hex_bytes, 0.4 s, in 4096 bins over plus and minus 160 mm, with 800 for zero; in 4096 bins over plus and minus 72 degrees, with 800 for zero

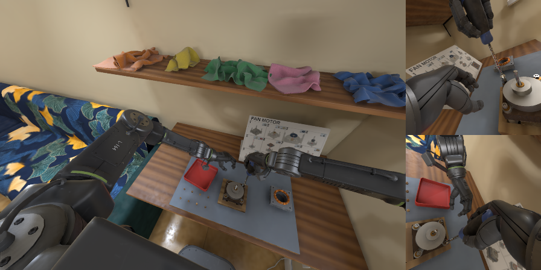R 201 511 298, 0 100 -3, -35 2 93, 21, tips 13 19 104, 20 53 105, 6 53 106, -9 36 47, -18 35 43. L 134 612 366, 39 91 -17, -91 35 -23, 26, tips 12 -20 104, 20 -59 106, 5 -58 105, -8 -34 55, -18 -33 50. Base. Camera 754, 0 71 70, 100 0 0

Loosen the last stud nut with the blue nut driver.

8098007F88107EB3F5EB6800800800800800800800800800800800800800800800800800800800800800ADB800800800800800800800800800800800800800800800800800800
